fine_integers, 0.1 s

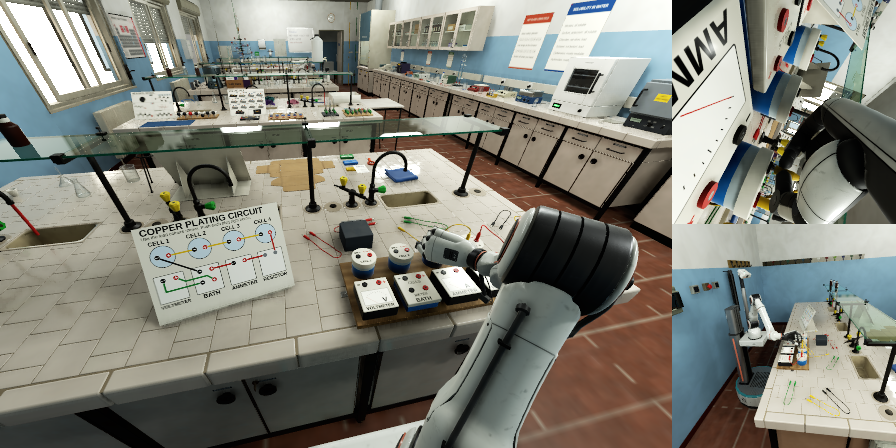R 648 -335 1018, 89 -32 -34, 34 94 1, 0, tips 23 53 154, 26 79 157, 9 64 89, -15 61 80, -31 59 73. Base. Camera 27 139 1599, 80 -15 -58, -18 -98 0
64829,-33486,101794,3395,18931,-2246,0,2341,5289,15434,2644,7857,15704,932,6377,8903,-1480,6092,7999,-3129,5919,7266,0,0,0

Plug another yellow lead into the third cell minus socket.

64795,-33525,101709,3398,18944,-2246,0,2341,5189,15434,2644,7957,15704,924,6322,8963,-1495,6069,7957,-3095,5914,7321,16,-15,0
